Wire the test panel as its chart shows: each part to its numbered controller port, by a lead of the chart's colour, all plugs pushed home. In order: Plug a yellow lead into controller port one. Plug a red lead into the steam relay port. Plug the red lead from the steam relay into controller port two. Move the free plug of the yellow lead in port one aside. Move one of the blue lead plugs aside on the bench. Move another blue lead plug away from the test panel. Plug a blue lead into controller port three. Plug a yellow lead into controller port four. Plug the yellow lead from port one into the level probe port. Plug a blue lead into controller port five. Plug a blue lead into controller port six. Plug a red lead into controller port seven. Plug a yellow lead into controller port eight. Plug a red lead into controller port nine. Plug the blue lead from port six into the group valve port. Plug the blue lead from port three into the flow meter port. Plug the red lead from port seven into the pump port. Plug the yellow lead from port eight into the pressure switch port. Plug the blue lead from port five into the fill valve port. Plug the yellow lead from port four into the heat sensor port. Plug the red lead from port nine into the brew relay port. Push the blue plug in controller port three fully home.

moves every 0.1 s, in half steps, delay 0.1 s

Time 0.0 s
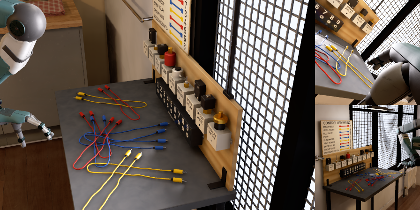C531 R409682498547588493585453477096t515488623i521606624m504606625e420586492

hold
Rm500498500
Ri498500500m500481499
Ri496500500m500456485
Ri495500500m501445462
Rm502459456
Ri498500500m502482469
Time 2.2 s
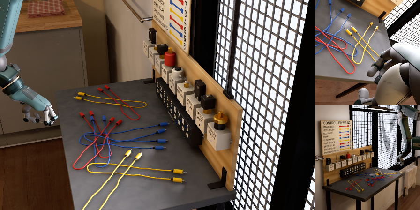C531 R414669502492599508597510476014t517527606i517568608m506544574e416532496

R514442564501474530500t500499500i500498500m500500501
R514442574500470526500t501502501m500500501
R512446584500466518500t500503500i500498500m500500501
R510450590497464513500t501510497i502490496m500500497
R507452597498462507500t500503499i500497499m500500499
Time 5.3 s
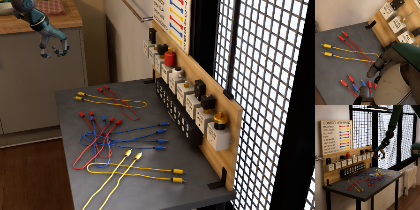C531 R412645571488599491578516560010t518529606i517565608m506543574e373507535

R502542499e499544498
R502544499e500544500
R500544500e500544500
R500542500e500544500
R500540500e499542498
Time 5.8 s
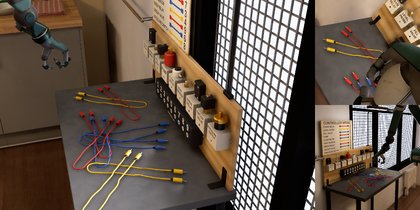C531 R412656571488599491578516560010t518529606i517565608m506543574e373518535

R500542500e500542500
R500542500e500544500
R500542500e500544500
R500542500e500544500
R500544500e500544500
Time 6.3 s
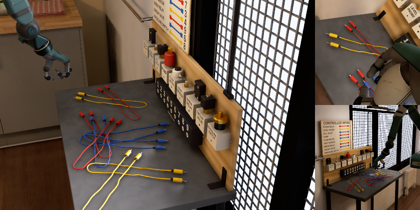C531 R412667571488599491578516560010t518529606i517565608m506543574e373529535

R500542500e499544498
R500542500e499544498
R499540498e496542495
R500532497e491536492
R502518499e492524494
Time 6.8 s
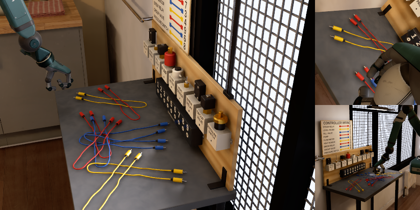C531 R412678571488599491578516560010t518529606i517565608m506543574e373540535

Re496510498
R500502500
hold
hold
hold
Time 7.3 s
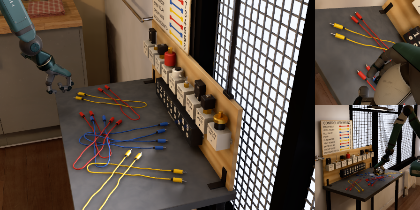C531 R412680571488599491578515560010t518529606i517565608m506543574e371543534

B500500499
B500500492
B500500480
R502500499500500500500 B500500465
B500500451
B500500440
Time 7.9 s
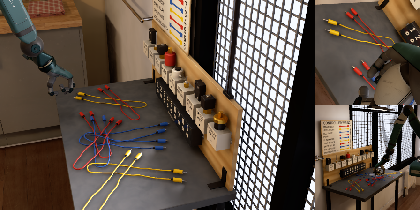C531 R415680566487599491581515556010t518529606i517565608m506543574e373543532

B500500431
B500500425
R500500497 B500500421
B500500420
B500500421
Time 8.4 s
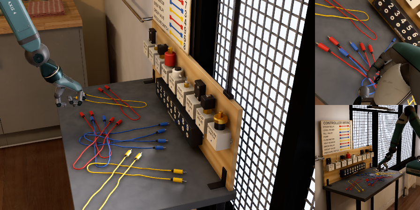C531 R428680542485599495592516535010t518529606i517565608m506543574e378543519

B500500426
B500500434
B500500443
R500500500 B500500455
B500500468
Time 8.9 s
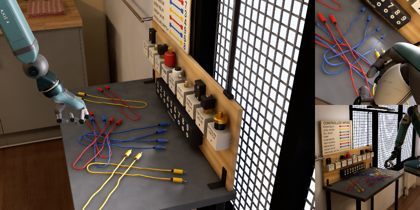C531 R434680515485599498598516511010t518529606i517565608m506543574e380543506

R501500502 B500500482
B504500496
R498500501 B516500508
R500502500 B532501517
B546501523
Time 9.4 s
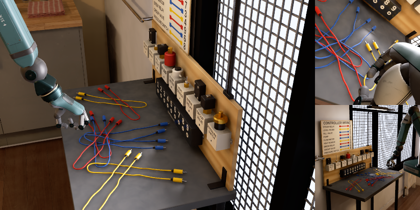C531 R436680509485599499599515505010t518529606i517565608m506543574e383543502

B554501526
R501500502 B557501527
B552501527
B541501521
B526501513
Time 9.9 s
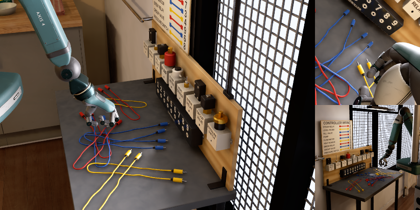C531 R461681514485599498598516514010t517529606i517565608m506543574e408543502

hold
R496498498
hold
hold
hold
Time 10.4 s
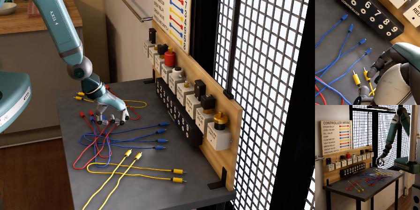C531 R467680515485599498597515516010t517529606i517565608m506543574e414543502

R505506493494492499500t499491501i499509499
R510514487489484499500t498485506i498520509
R518524478483474498500t498481514i497521516
R524530470479466497500t499483514i499514513
R525536464476460496500i500505506
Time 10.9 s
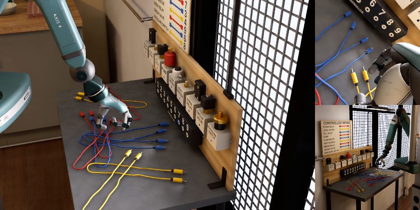C531 R469683512486598490595516525033t516515614i515583618m506543574e417545502

R525540461475458497500i501501502
R523544465477464498500
R520544474482470497500
R510544484489482499500
R504538492
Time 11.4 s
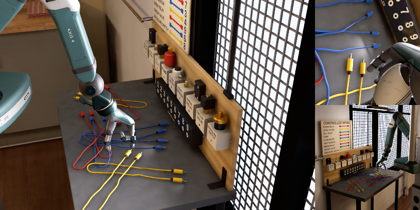C531 R475693503495594467583522551046t516505623i515589624m506543574e429553500

R500524497
hold
hold
hold
R500510500
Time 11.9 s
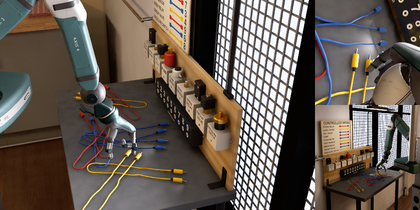C531 R476699502497594465582523553047t516505623i515589624m506543574e433557500

R500520500
R500524500
R502520499
R511512494
R524504491500502500500
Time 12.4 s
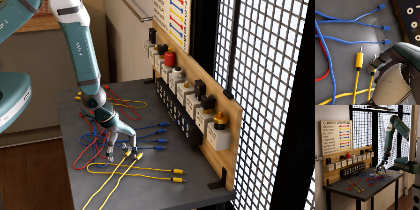C531 R476703502497594465582523553046t516505623i515589624m506543574e437560501

R534504485500504500500i500502499
R533500483500504500500i499503499
R518486488i499504499
R502470496i499503500
R494460499i500501500
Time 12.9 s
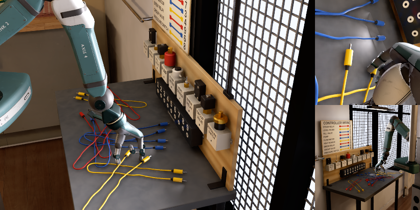C531 R482702500496594465583522551047t516505623i515589623m506543574e437561499

R494462499i500499500
R497478500
R500492500
hold
hold
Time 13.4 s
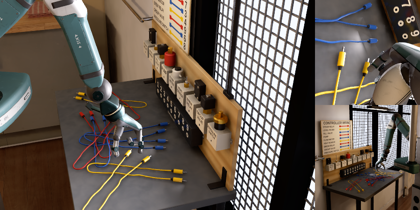C531 R482695500496594465583522551047t516505623i515589623m506543574e432556499

hold
R498500501507514496500t500503497i501494492
R498500504518532493500t500510489i501488484
R498500507528550487500t500511485i501489486
R496502508539564484500t500510487i501491492
R495504509549574478500t501509493i501491498
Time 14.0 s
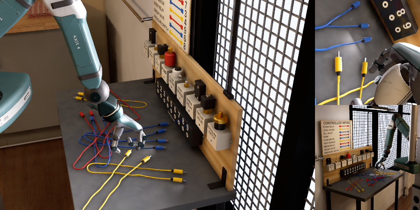C531 R481695501495597477593513535031t516514613i516577609m506543574e432556498

R493504511558580476500t501509498i501492500
R490506510562578475500t501510500
R490510510563572476500t500505500i500499500
R492518509556560480500t500500499i501495498m500500499
R495526509547546485500t500499500i500497500m500501500
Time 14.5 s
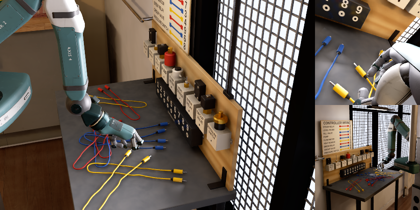C531 R480697506514596525595494471014t517527607i517568608m506543574e438561498

R498536507531526490500t500501500m500500501
R501540507513512494500i500499500m500500501
R503528503t501508497i502492497m500500498
R500512500500500500500t501502500i500501500m500500499
Ri499502501m500500501
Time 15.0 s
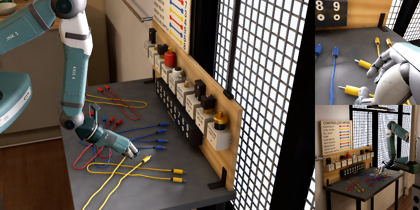C531 R480704509529586543586497449009t517529606i518563607m506544574e447574498

Rm500500501
R500500503
R499510511498496501500t500499500
R495520519498494501500
R496528517498494501500
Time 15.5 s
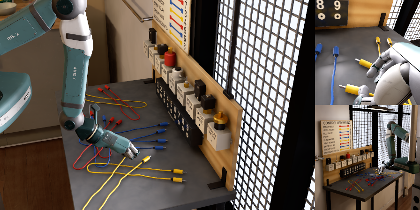C531 R480705509528586542587497450010t518529606i517565608m506544574e447574499

R496526508
R498518501
hold
R500504500
Rt499499501
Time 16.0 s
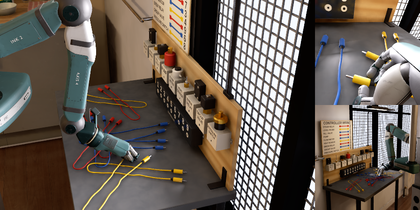C531 R479710511526587543588497452010t518529606i517565608m506544574e450579501

hold
Rt498501501i500498500
Rt499504501i501495500
hold
Ri500495500
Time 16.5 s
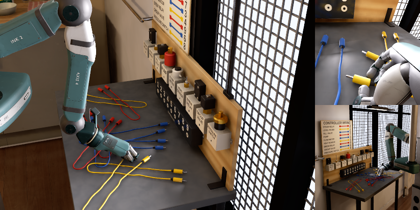C531 R479710511526587543588497452008t518530606i518563608m506544574e450579501

Rt499503500i500495500
Ri501495500
Rt499498500i500499499
Rt500506497i502493496m500500498
Rt501513493i503487491m500500497
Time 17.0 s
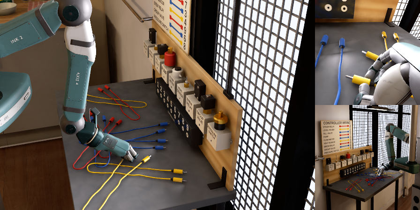C531 R479710511526587543588497452003t519533606i519558608m506544574e450579501

Rt501519490i503483489m500500497
Ri504483490m500500497
Rt501518490m500500497
Rm500500497
Ri504483489m500500497
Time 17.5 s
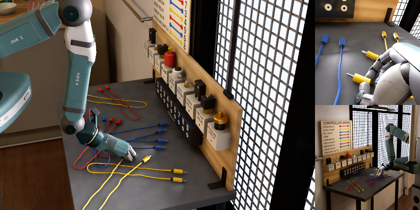C531 R479710511526587543588497452000t519535605i519556607m506544569e450579501

Rm500500497
hold
Rm500500497
R503498500
R503494500
R500486500m500501498
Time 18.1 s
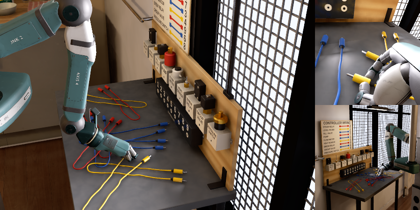C531 R479709511526587543588497452000t519535606i519556607m507544564e450579501

R497480500t500513493i503486492
R500474500t500509495i502490494m500501498
R500470500t500507496i502492495m500501499
R500476500
Ri502492496m500500501
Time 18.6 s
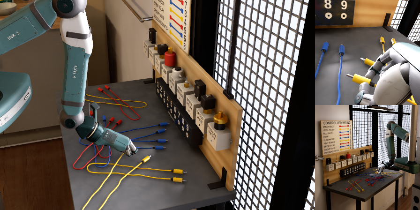C531 R479704511526587543588497452001t519534606i519556607m507545562e447574500

hold
hold
hold
R502478509503500500500
R504454520508502504500
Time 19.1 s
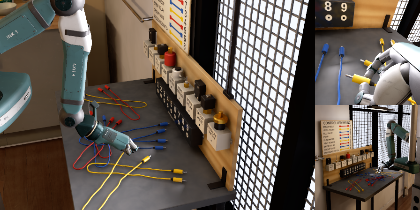C531 R479703511526587543588497452001t519534606i520556608m507545563e446572500

R507432541514504507500
R510422556522506511500
R513418572525508515500t500509496i500490495
R513422582527510517500t501511494i501489493
R512438591529512520500t501513493i502487492
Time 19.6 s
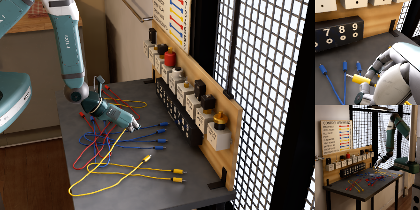C531 R481685525521581555585513448001t519534606i518556608m507545563e431555505

R510462598531516521500t501515492i503486491
R510490603530518524500t501517491i502484490
R507512606529518526500t502518489i503483488
R505526604524520527500
R504530606523522528500
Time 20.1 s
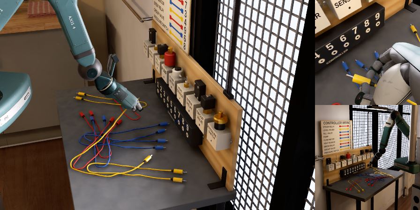C531 R483679550516569571571543443001t519535606i519556607m507545563e423550514

R503530604522524526500
R503530604519524526500
R503530604517526527500
R503530604514528527500
R504530603513528525500
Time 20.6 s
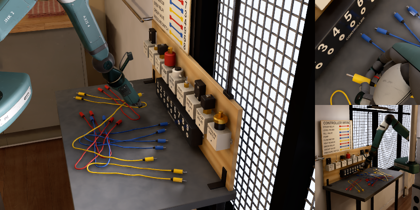C531 R484687577517560578544567440001t519535606i519556607m507545563e426559529

R507530597509528524500
R517528584506524521500
R529526567504518515500
R537520542502510506500
R535516521
